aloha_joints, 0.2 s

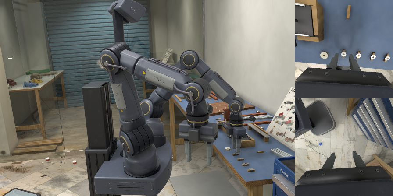R joints 49 -9 22 108 -16 71 -93, 300 -399 1088, 1 -1 -100, 94 -34 1, 55. L joints -26 46 -19 95 -8 46 34, 491 109 899, 0 0 -100, 27 -96 0, 34. Torso joints 532. Base. Camera 286 -1227 1499, -16 96 -24, 99 15 -6
[-0.460, 0.805, -0.333, 1.651, -0.142, 0.795, 0.593, 0.31, 0.851, -0.158, 0.376, 1.886, -0.272, 1.238, -1.629, 0.50, 0.532, 0.000, 0.000, 0.000]

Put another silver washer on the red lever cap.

[-0.447, 0.833, -0.331, 1.658, -0.140, 0.757, 0.591, 0.31, 0.851, -0.158, 0.376, 1.886, -0.272, 1.238, -1.629, 0.50, 0.532, 0.000, 0.000, 0.000]
